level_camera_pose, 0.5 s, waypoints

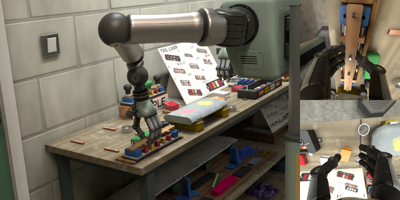R 349 428 2072, -1 100 1, -60 0 -80, 45, tips 0 -32 145, 23 31 147, 0 30 146, -23 31 147. L -41 529 1527, 9 100 -2, -79 8 61, 23, tips 0 22 145, 23 -19 147, 0 -19 147, -23 -18 146. Base. Camera 585, -2 25 97, 100 6 0
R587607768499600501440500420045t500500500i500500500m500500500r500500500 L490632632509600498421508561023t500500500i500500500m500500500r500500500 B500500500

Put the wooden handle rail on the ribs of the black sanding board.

R587607768499600501440500420126t500458500i500564488m500543500r500566488 L490632632509600498421509561008t500485495i500509497m500509497r500509497
